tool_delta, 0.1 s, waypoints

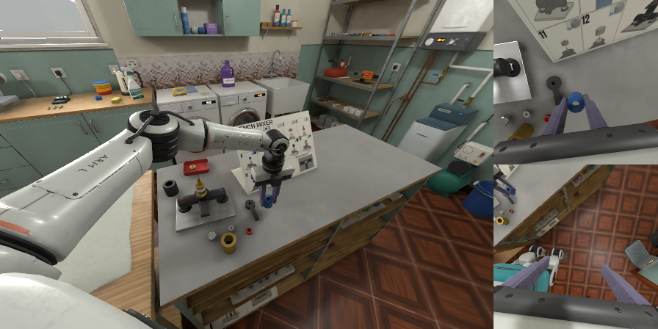R 391 128 -9, 0 100 0, 92 0 -38, 128. L 82 499 412, 0 100 0, 95 0 31, 38. Base. Head 22 38. Camera 559, 0 61 79, 100 0 0

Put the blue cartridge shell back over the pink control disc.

R500500500 L520455450501500500494 B501500500 E499500
